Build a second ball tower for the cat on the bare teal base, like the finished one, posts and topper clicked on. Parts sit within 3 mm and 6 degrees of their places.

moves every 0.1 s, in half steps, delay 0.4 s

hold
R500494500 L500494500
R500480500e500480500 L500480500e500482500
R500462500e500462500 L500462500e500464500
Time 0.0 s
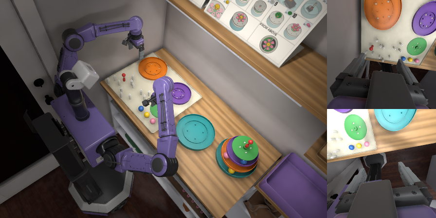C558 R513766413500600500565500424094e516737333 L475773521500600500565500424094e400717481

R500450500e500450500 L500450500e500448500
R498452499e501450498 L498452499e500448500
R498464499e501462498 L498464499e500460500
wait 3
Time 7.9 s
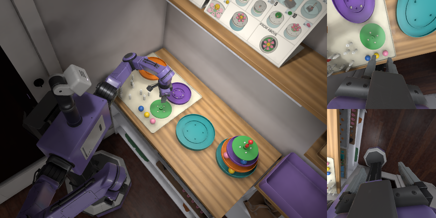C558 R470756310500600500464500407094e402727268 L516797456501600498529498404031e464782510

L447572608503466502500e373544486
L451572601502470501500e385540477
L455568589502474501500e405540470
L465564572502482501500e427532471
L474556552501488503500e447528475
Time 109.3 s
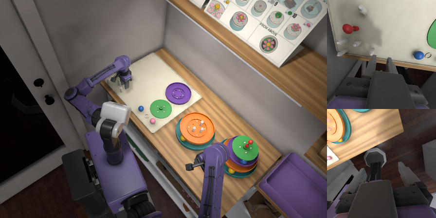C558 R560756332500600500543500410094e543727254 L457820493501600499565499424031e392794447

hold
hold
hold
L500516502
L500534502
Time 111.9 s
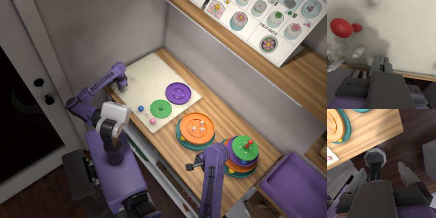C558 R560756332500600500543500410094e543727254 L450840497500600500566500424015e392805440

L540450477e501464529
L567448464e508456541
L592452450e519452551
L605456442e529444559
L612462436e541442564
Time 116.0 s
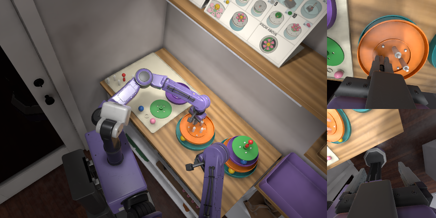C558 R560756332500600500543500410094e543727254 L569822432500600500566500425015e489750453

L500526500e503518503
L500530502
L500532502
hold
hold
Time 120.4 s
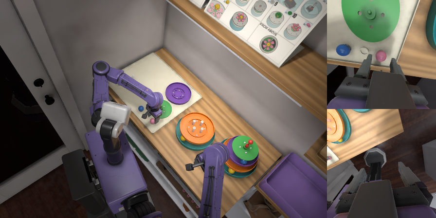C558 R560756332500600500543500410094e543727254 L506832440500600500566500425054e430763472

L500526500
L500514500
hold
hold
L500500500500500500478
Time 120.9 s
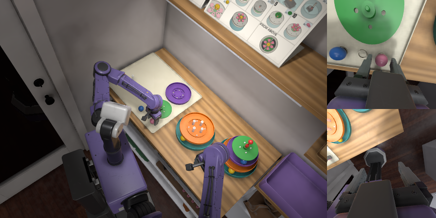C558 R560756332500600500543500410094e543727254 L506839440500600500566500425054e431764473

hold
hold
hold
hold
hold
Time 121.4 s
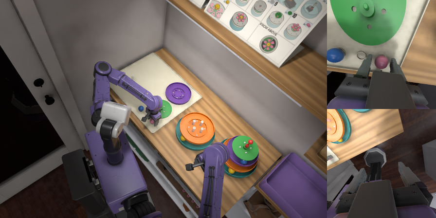C558 R560756332500600500543500410094e543727254 L506841440500600500566500425052e432764473

L500492500
L500482500
L503466497
L513454493
L534444481e541466500
L560440468e572452500
L582442456
L597444450
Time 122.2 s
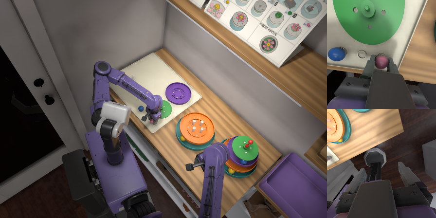C558 R560756332500600500543500410094e543727254 L506838440500600500566499425036e431763473

L604450445
L605454444
L607460442e613458457
L607464444e607472452
L605470444e603482449
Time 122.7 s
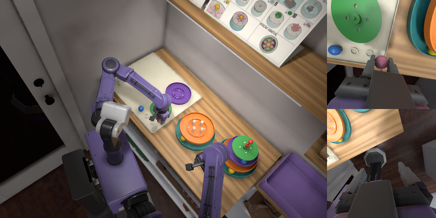C558 R560756332500600500543500410094e543727254 L521825432499600500566500425036e452750470

L600478448e594488447
L588488455e580494451
L573496463e565502456
L553506474
L539516482
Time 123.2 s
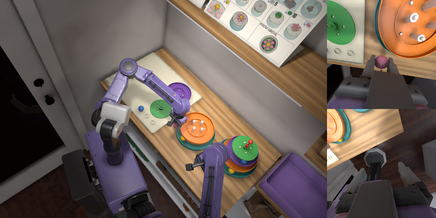C558 R560756332500600500543500410094e543727254 L545816420499600500566500425036e476742460

L520524491
L510526498
L502520501
hold
hold
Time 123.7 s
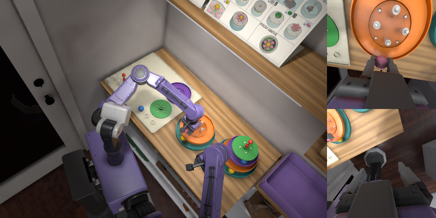C558 R560756332500600500543500410094e542728254 L557816412500600500566500425036e486743453

hold
L500512500
L500522500
L498530500
L500528500500502500510e505514503
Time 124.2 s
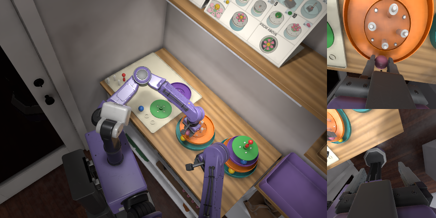C558 R560756332500600500543500410094e542728254 L559820412500600500566500425036e488745452

L500518500e505514503
hold
hold
hold
hold
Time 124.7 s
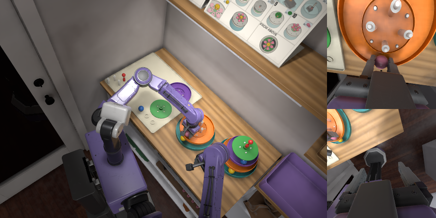C558 R560756332500600500543500410094e543727254 L559825412500600500565500424047e489746452

L498480500
L498460500
L499442502
L496442507500498500500e486478502
L489450530500496500500e474484513
L482462558500492500500e459490527
L471474590500488500500e444496539
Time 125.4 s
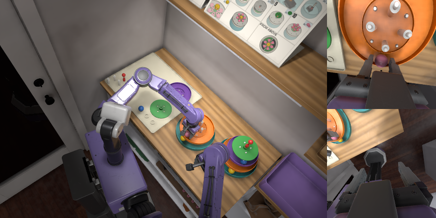C558 R560756332500600500543500410094e543727254 L559823412500600500565500424046e488746453

L462486611500482502477e433504546
L457498624500478502500e429512547
L458506626500478502500e428516543
L458510626500476500500e431520538
L458514626500476500500e434522533
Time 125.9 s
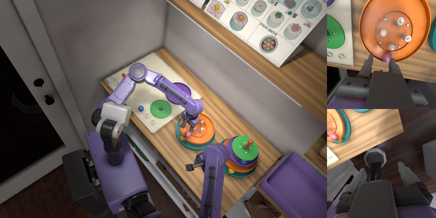C558 R560756332500600500543500410094e543727254 L555812423501600500569500428044e478742459

L458518626502474500500e440526530
L457522624502474500500e447528526
L457524624502474501500e450526521
L457528622500474502500e457526517
L459530624500474502500e464526513
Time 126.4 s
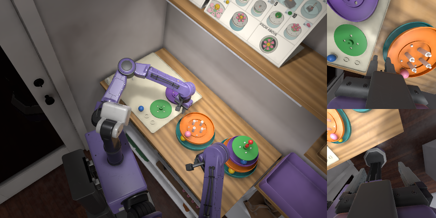C558 R560756332500600500543500410094e543728254 L547813448500600499580499440023e465746466

L459534622500476500500e468528512
L460536620500478500500e478526510
L463540613502480500500e485526508
L468542599502482500500
L472544584502486500500
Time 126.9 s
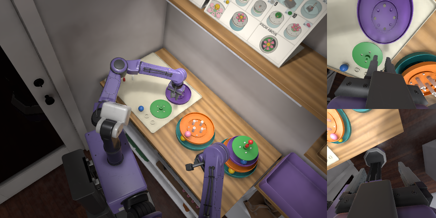C558 R560756332500600500543500410094e543727254 L538819476500600500590500456023e455752471

L479542563502490500500
L486540543502492500500
L492536525
L497532511
L499522504500500500500
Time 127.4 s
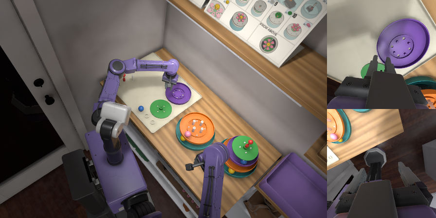C558 R560756332500600500543500410094e543728254 L530828499500600500596500471023e452757472

hold
hold
hold
hold
hold
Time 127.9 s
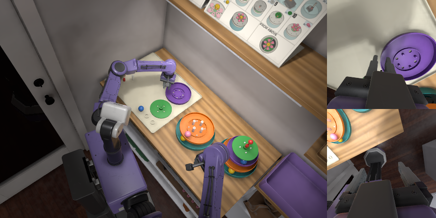C558 R560756332500600500543500410094e543728254 L528836505500600500597500474023e453760472

L500512498
L499526496
L499534496
L500530498
hold
L500508500
hold
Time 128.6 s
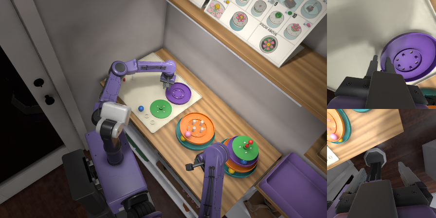C558 R560756332500600500543500410094e543727254 L528838505500600500597500474023e454761473

L500500500500500500477
hold
hold
hold
hold
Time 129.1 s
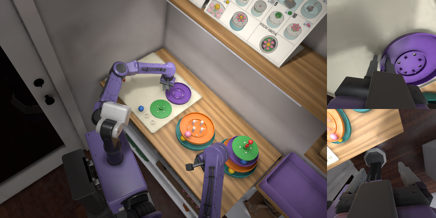C558 R560756332500600500543500410094e543727254 L528842505500600500597500474023e454762473

hold
L500490500
L500478498
L502452493500502500500e488492501
L507430486500506500500
L518410466500514498500
L529404443500520498500
L542408421500526498500
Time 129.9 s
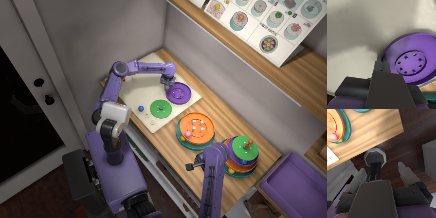C558 R560756332500600500543500410094e543728254 L528840505500600500596500474003e454761472

L549416407500528500500
L555428399500530500500e530468488
L556438395500532500500e538472486
L557446391498534500500e541474483
L556452389498534500500
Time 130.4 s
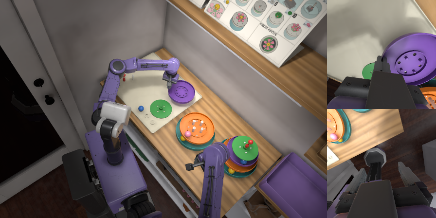C558 R560756332500600500543500410094e543727254 L532823497500600500593500463003e453755472

L560458386498532499500
L560466386500532498500
L559474390500528498500e559480471
L554482395500526498500e557488471
L546494412498520499500e551496475
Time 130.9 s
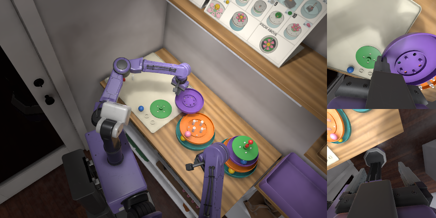C558 R560756332500600500543500410094e543727254 L544809474499600500581501442003e461748468

L537504427498516499500e542498477
L526514450
L518520466500504498500
L508526483500502498500
L502526493
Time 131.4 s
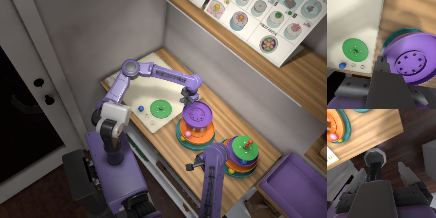C558 R560756332500600500543500410094e543727254 L556804450500600501567501426003e474744462

L500520498
L500512500
hold
hold
hold
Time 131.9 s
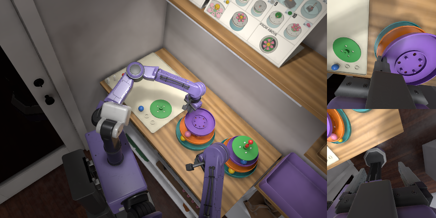C558 R560756332500600500543500410094e543727254 L560809443500600501564500423003e479745459

L498506499498500499500
L497514497495500497500
L497518497
L498516499
L500512500
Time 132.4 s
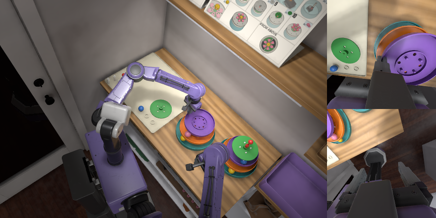C558 R560756332500600500543500410094e543727254 L560810443500600500564500423003e479745459

L500512500
L500510500
L500508500
hold
hold
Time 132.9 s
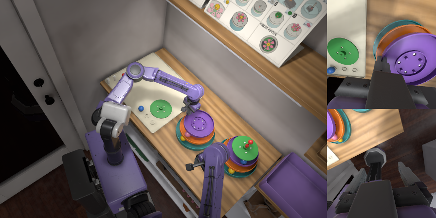C558 R560756332500600500543500410094e543727254 L560814442501600499564498423003e478747460

hold
L500500498500500500512
hold
hold
hold
L500490500
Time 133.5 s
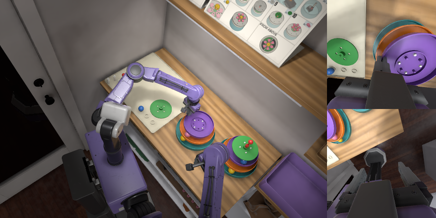C558 R560756332500600500543500410094e543727254 L560815442501600499564498423003e478747460

L498474500e496496501
L497460503
L492458508
L477464522
L453476543
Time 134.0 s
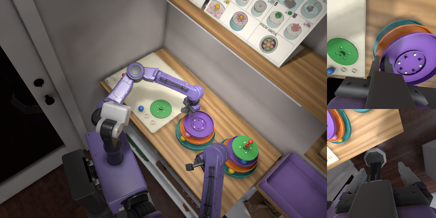C558 R560756332500600500543500410094e543727254 L560815442501600499564498423015e478747460

L429486562500500500516e425506538
L413492578e408516542
L404498586e401522540
L401502589500498502500e399526534
L401506589e400532528
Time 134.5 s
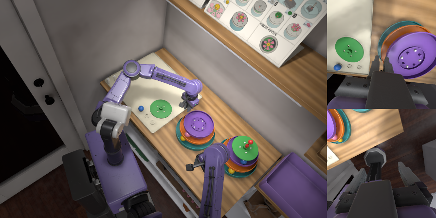C558 R560756332500600500543500410094e543727254 L555807447501600499564498423016e474745462

L401508589e400538521
L401510589e403542515
L401510589e407544509
L401512589e412550504
L401514589502498501500
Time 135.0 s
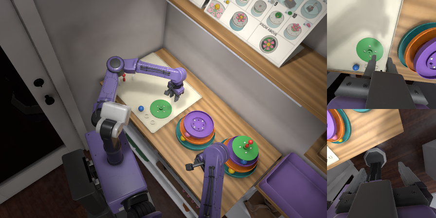C558 R560756332500600500543500410094e543727254 L534807466502600499564498423031e452749470

L401516589
L401516589
L401520589501500504500
L401522589
L401524589
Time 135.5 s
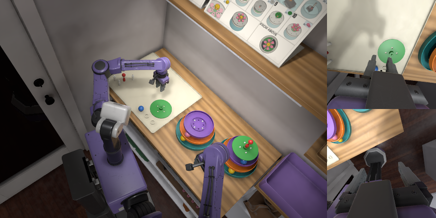C558 R560756332500600500543500410094e543727254 L513810485502600499564498424031e431760472

L401526589500498502500
L403528589502498501500
L406530586
L415532578
L426534566
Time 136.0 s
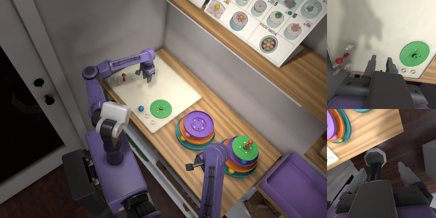C558 R560756332500600500543500410094e543727254 L489815506501600499565499424031e415772468

L441534552
L456534538
L473532525
L487532514
L495526505
